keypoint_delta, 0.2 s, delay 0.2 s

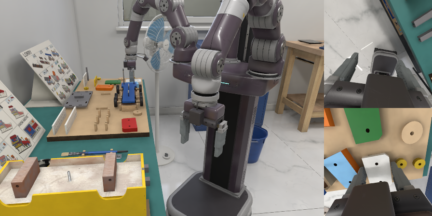R -177 438 1446, -1 100 0, -11 0 99, 63. L 110 359 583, 0 100 0, -79 0 62, 94. Base. Camera 483, 0 40 92, 100 -1 0

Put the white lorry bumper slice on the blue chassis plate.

R500500500498500515501500487 L500500500500500500500500500 B500500500
